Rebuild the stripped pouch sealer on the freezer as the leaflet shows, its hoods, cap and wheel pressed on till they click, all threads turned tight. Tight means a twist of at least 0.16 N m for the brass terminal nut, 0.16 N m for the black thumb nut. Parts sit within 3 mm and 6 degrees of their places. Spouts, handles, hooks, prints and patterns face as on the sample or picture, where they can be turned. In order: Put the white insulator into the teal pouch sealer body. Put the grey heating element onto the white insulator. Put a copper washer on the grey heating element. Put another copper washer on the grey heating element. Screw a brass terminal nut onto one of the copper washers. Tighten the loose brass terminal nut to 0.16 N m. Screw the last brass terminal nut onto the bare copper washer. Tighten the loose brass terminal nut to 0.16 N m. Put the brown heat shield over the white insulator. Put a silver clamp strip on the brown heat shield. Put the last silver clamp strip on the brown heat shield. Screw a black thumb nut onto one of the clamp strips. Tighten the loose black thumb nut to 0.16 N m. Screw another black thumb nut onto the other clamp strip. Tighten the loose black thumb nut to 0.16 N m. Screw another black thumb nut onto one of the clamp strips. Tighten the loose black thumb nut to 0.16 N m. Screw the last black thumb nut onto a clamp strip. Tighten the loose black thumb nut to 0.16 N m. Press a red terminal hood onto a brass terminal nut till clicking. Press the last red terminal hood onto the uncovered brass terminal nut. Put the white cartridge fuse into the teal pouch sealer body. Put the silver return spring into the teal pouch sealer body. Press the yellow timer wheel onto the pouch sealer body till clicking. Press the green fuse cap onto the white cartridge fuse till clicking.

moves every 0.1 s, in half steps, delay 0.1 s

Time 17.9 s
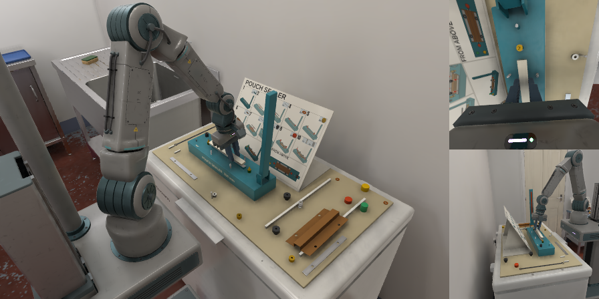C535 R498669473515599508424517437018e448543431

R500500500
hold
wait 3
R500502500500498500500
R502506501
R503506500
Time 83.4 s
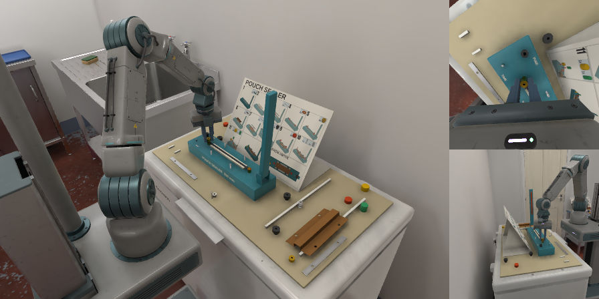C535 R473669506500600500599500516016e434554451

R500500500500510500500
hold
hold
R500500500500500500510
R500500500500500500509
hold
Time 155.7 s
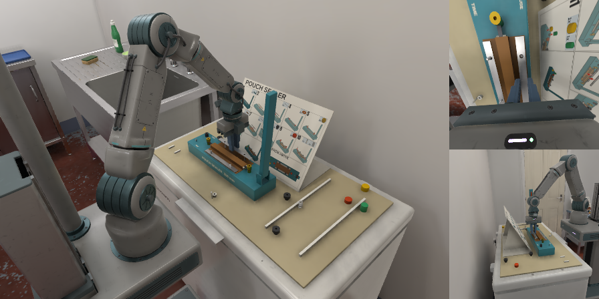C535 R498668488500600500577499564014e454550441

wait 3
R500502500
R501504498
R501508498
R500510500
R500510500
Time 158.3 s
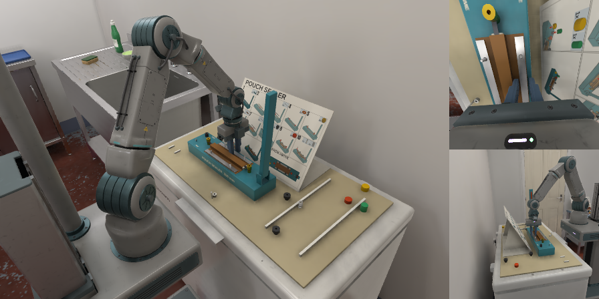C535 R498673488501600499577500564021e455552444

R499464494500496500500
R501460468502478501500
R501470438502458501500
R502480414500440500500
R500490403499430502522
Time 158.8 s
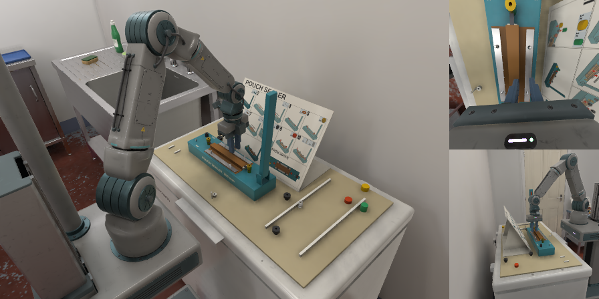C535 R498666479501600500562499579021e455545432

R499496397499428502500
R501502396500426500500
R499506397500426500500
R504510398497426500500
R515512404497426500500
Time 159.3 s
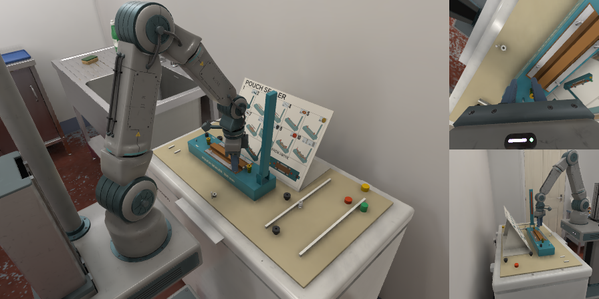C535 R499666449501600500490500600043e456539415

R522514407500426500500
R534518411500426500500
R543520415500426500500
R553522420499426502500
R559522422498426499500
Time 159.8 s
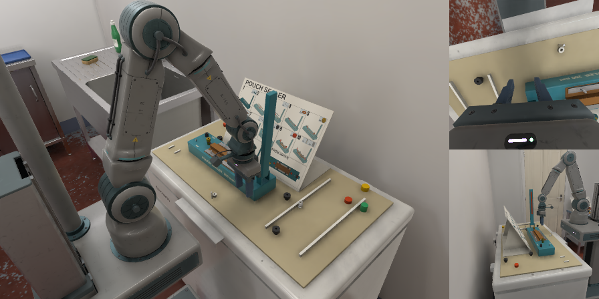C535 R509671425500600500429500571043e465539405

R561518426498426499500
R559516432500430500500
R553514440500438500500
R544514448500448500500
R530516463498460499500
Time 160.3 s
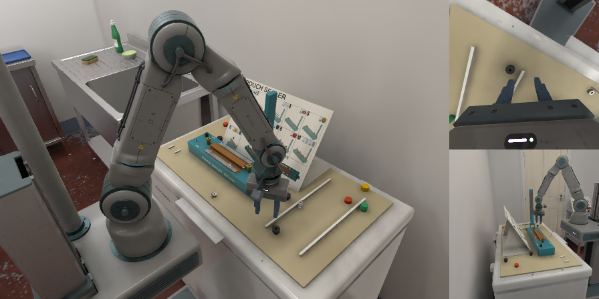C535 R523675408500600500402500522043e477544395

R521516476498472499500
R511510488
R504504495500496500500
hold
hold
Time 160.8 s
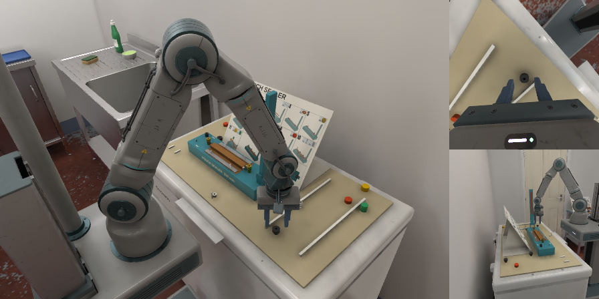C535 R526678404500600499400500505043e481545393

hold
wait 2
R500512500
R499524502
R500528500
R498524499
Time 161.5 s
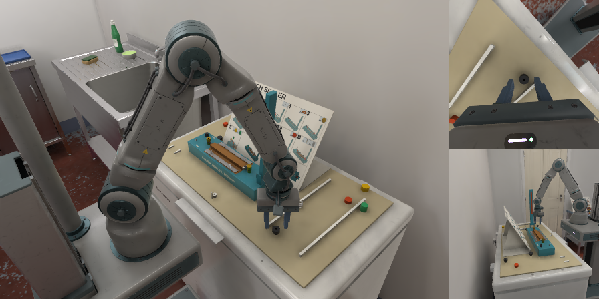C535 R526682404500600500400500505043e484547393

R498516499
R500510500
R500506500
hold
hold
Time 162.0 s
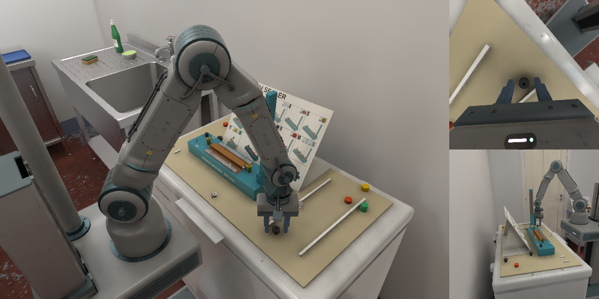C535 R526685404500600500400500505043e486549394

R500498500500500500471
hold
hold
hold
hold
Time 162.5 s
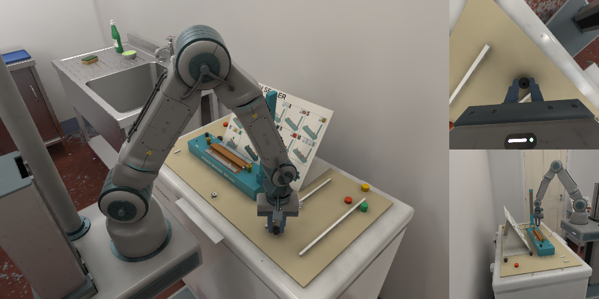C535 R526684404500600500400500505022e486549394

R500500500500500500492
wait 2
R499484502
R495466506501494498500e468480503
R477458520500478500500
R461460538500460500500
R446466555500446500500
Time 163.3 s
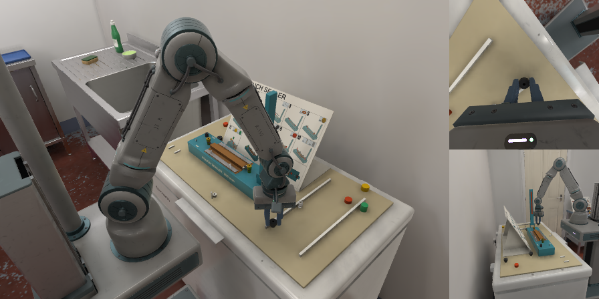C535 R522677408501600500401501489022e477544395

R436472565500440500500
R433476570500438500500
R433478573500438500500
R433482572500438500500
R433484572500440503500
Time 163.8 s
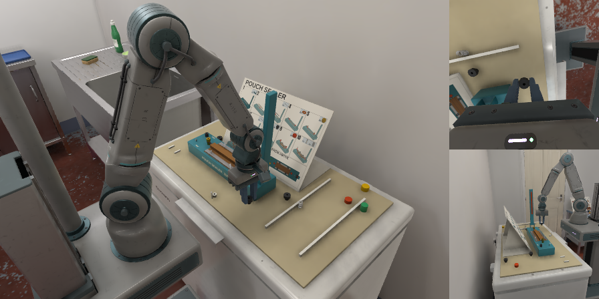C535 R504670427502600499423501436022e464538399

R433486572500442503500
R436484575502442501500
R441484578500440500500
R453484582500436500500
R481482586502434501500
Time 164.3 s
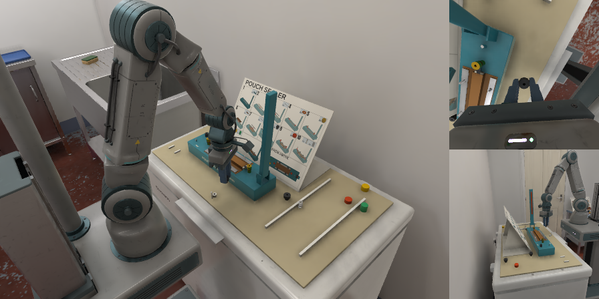C535 R487665450502600499477500403022e459537404

R506480582502436501500
R524486571500444500500
R532496557500454500500
R528508539500470500500
R519518522500482500500
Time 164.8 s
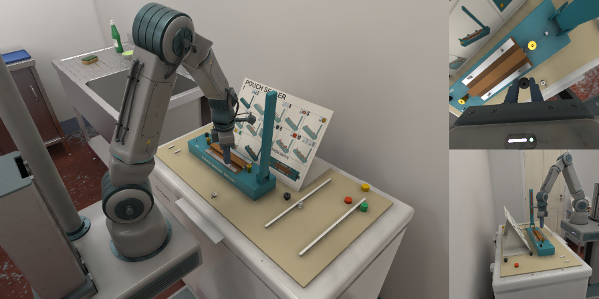C535 R493664465501600499517499401022e469542409

R508514509
hold
hold
hold
hold
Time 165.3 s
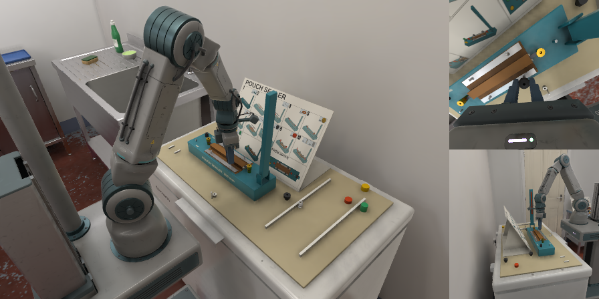C535 R494665466501600500520499402022e472543410

R500500500
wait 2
R500502500
R500504500
R500508500
R501508498
R501510498
R500510500
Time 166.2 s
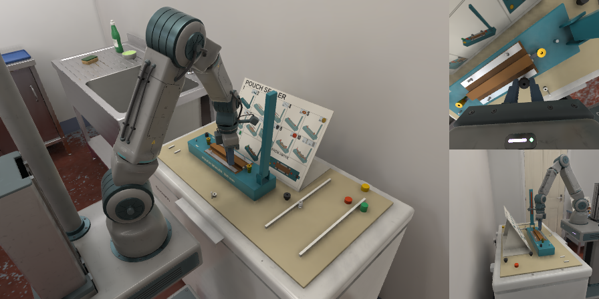C535 R494667466501600500521499402022e473544411

R500510500
R500508500
R501506498
hold
hold
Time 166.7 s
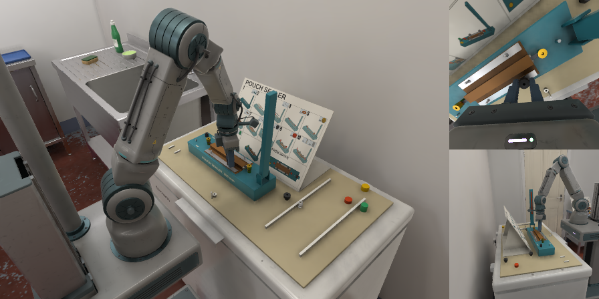C535 R494669467501600500520499402022e474545412

R500504500500546500500
R501504498500592500500
R500502500500610500500
R500502500500612500500
R500502500500612500500
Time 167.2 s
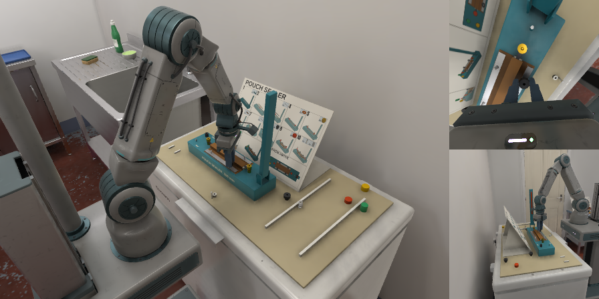C535 R494669466501600500449500414022e469543416

R500502500500612500500
R500502500500612500500
R500502500500612500500
R500502500500612500500
R500502500500612500500
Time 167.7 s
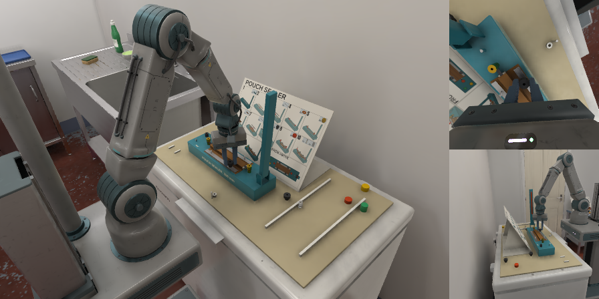C535 R494669466500600500400500500022e463543420

R500502500500612500500
R500502500500612500500
R500502500500612500500
R500502500498612499500
R500502500498612499500
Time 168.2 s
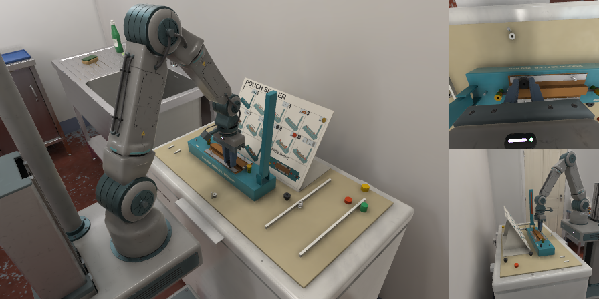C535 R494669466500600500459500591022e458542424

R500502500500612500500
R500502500500612500500
R500502500498612499500
R500502500500612500500
R500502500500612500500
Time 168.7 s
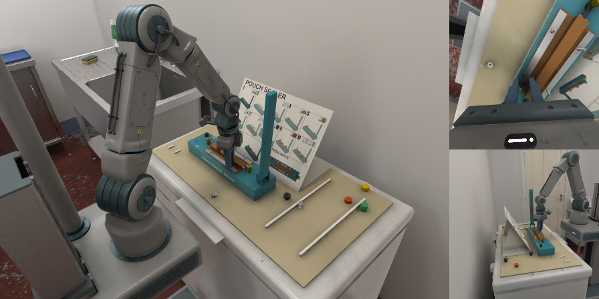C535 R494669467500600501558499581022e452543429

R500502500500612500500
R500502500500612500500
R500502500499610502500
R500502500500610500500
R500502500500610500500
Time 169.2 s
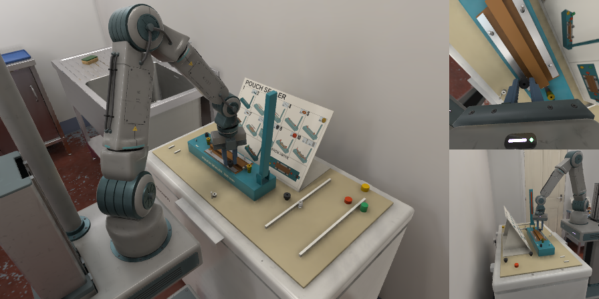C535 R494669467500600500600500501022e446544434

R501502498500610500500
R501502498500612500500
R501502498500604500500
R500500500500564500500e478512523
R500500500500522500500
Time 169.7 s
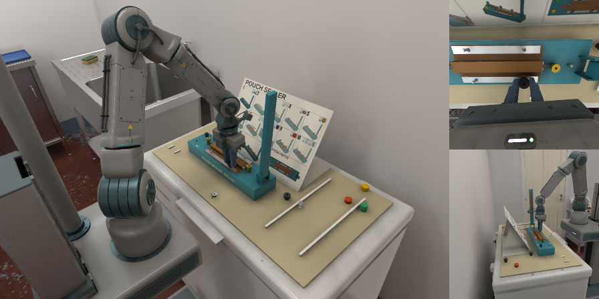C535 R494669467500600500564500423022e439547441

R500500500500504500500
hold
hold
R500500500500500500510
R500500500500500500509
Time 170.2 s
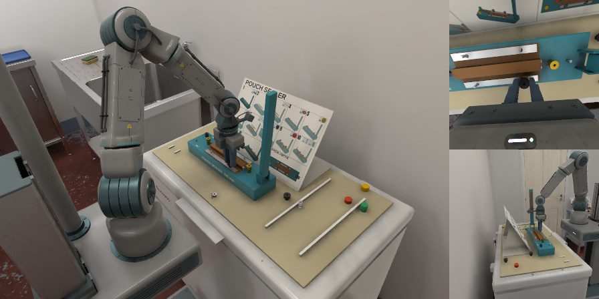C535 R494669467500600500562500422032e438547441

hold
hold
R500500500500492500500
R500502500500456500500
R500502497500418500500
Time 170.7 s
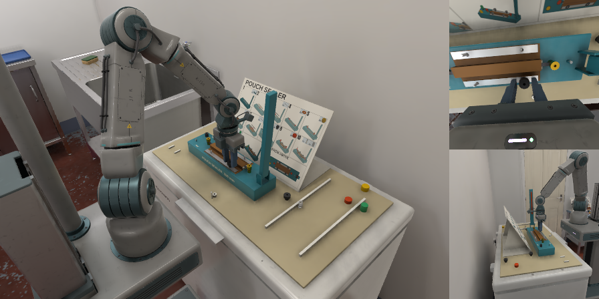C535 R494669467500600500572500431031e439547440

R500500497500400500500
R500500500500398500500
R500500500499398502500
R500500500499396502500
R500498500502396501500
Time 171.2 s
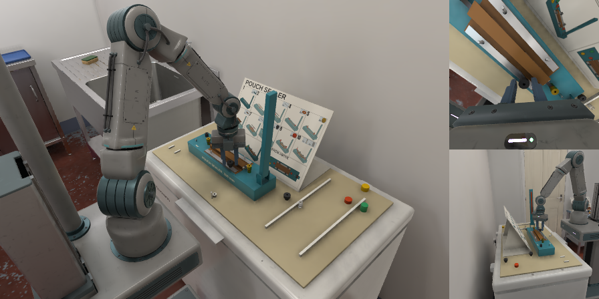C535 R494669467500600500596500529031e446544434

R500500500502398501500
R500500500500398500500
R500500500500396500500
R500500500500398500500
R500500500500398500500
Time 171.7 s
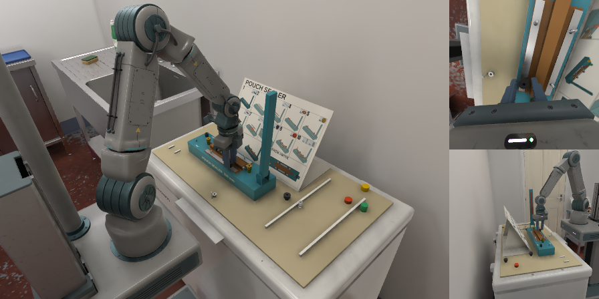C535 R494669467500600500540500592031e452543429

R500500500500396500500
R500500500500396500500
R501500498500398500500
R500500500500398500500
R498500499500398500500
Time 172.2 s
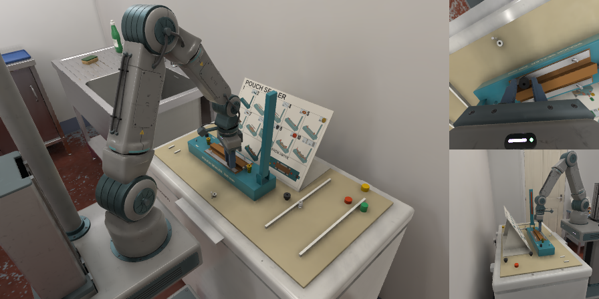C535 R494669467501600500447500585031e458543425

R500498500500398500500
R500498500500396500500
R500500500500396500500
R501502498500398500500
R501500498500398500500
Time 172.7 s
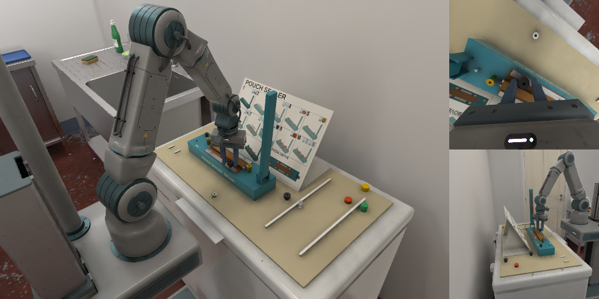C535 R494669466501600500400501495031e463543420

R500500500500396500500
R500500500500396500500
R500500500500398500500e513502490
R500500500500398500500
R497500500500398500500
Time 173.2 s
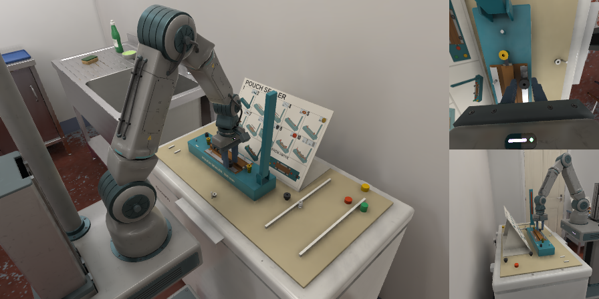C535 R494669467501600500440501420031e468543417

R501500498500404500500
R501500498500440500500
R500500500500478500500
hold
hold
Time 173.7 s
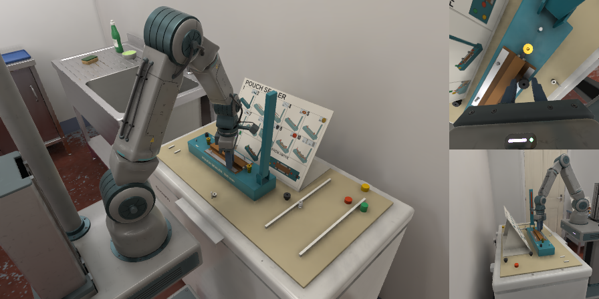C535 R494669466501600500482500402031e471544415

R500500500500502500483
hold
hold
hold
R500500500500506500500
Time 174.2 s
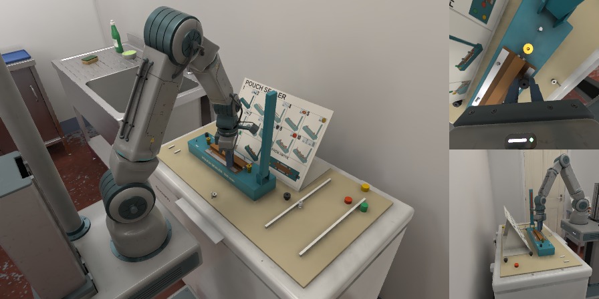C535 R494669466501600500482500402021e471544415

R500500500500542500500
R500500500500582500500
R500500500500600500500
R500500500500602500500
R500500500500604500500
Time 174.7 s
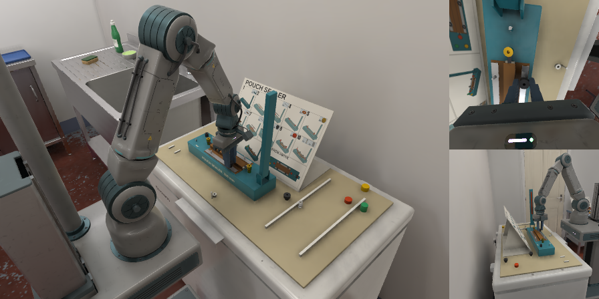C535 R494669466501600500417501444021e466543418

R500500500500604500500
R500500500500602500500
R500500500500602500500
R500500500500604500500
R500500500500604500500
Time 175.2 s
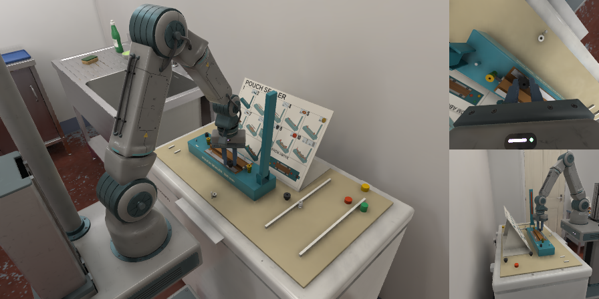C535 R494669466501600500404500528021e461543422

R500500500500604500500
R500500500500602500500
R500500500500602500500
R500500500500604500500
R500500500500604500500
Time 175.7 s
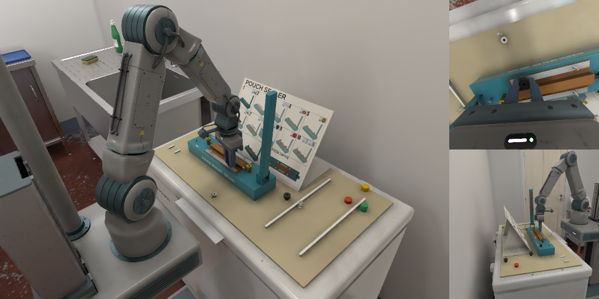C535 R494669467501600500478500598021e456543426

R500500500500602500500
R500500500500602500500
R500500500500604500500
R500500500500604500500
R501500498500602500500
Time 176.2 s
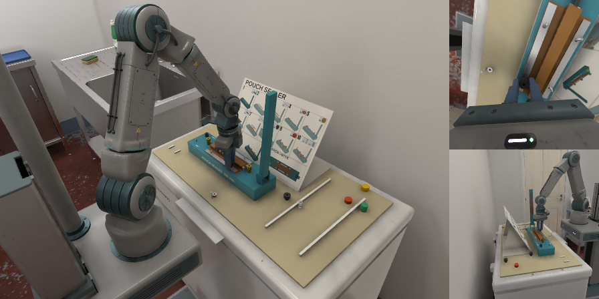C535 R494669467500600500568500573021e450543431

R501500498500602500500
R501500498500604500500
R500500500500604500500
R500500500500602500500
R500500500500602500500
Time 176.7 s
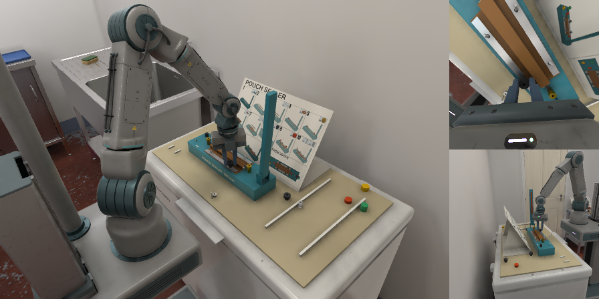C535 R494670467500600500600500495021e444545436

R500500500500602500500
R500500500500604500500
R500500500500596500500
R500500500500560500500
hold
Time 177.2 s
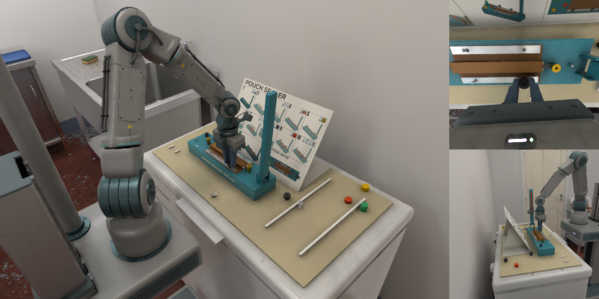C535 R494670467500600500562500422021e438548442

hold
R500500500500500500500
hold
R500500500500500500510
R500500500500500500509
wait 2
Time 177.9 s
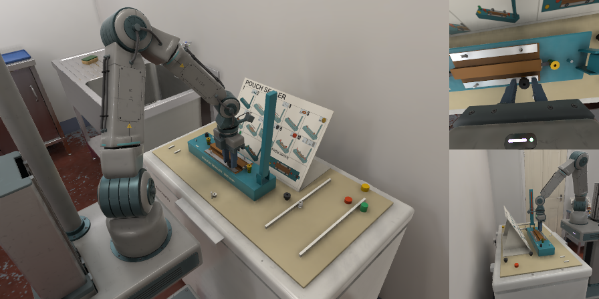C535 R494670467500600500562500422030e438548442

R501500498500492500500
R501500498500456500500
R500500500500418500500
R500498500500400500500
R498498499500398500500
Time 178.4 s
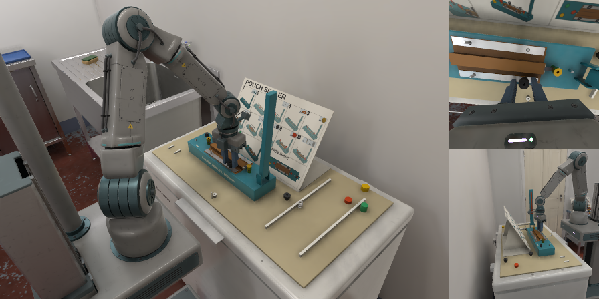C535 R494670467500600500593500462030e442546438

R500500500500398500500
R500500500500398500500
R500500500502396501500
R500500500500396500500
R501500498500398500500
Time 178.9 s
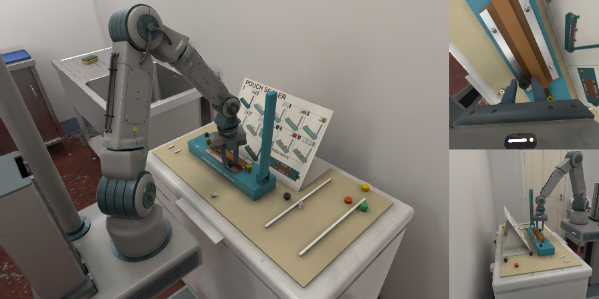C535 R494670467501600500584499555030e449544432

R500500500500398500500
R500500500500396500500
R500500500499396502500
R500500500499398502500
R500500500500398500500
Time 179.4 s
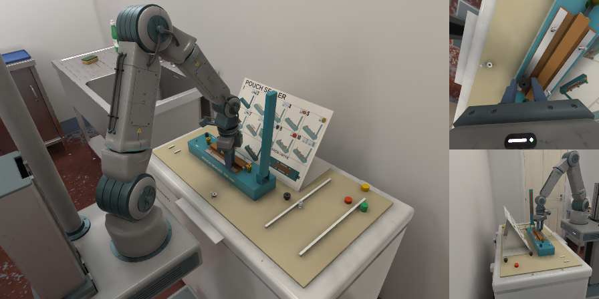C535 R494670467500600500502500600030e455543428

R500498500500398500500
R500498500500398500500
R500500500500398500500
R500500500500396500500
R500500500500396500500
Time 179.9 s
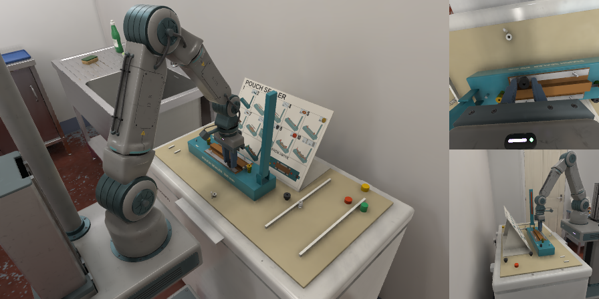C535 R494669467501600500425501566030e460543423

R501500498500398500500
R500500497500398500500
R498500499500396500500
R500500500500396500500
R500500500500398500500
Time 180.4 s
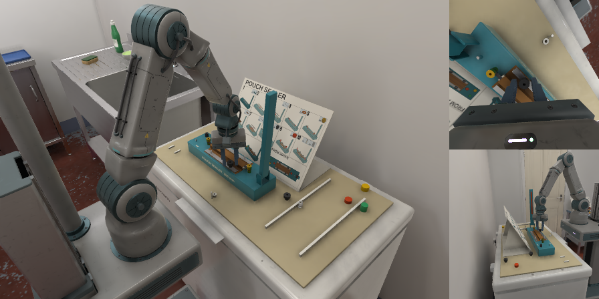C535 R494669466501600500403501475030e465543419

R500500500500398500500
R500500500500398500500
R500500500500396500500
R500500500500404500500
R501500498500440500500
